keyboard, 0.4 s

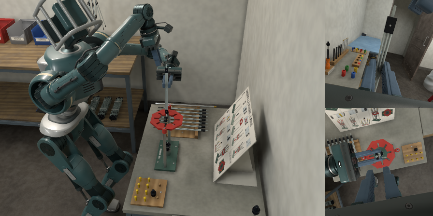R -27 630 1219, 25 97 -5, -13 -2 -99, 18. L 5 738 1215, -13 0 -99, -99 -1 13, 12. Base. Camera 1149, -1 58 82, 100 2 0

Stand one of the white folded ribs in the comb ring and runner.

R> d15 f12 s4 L> x12
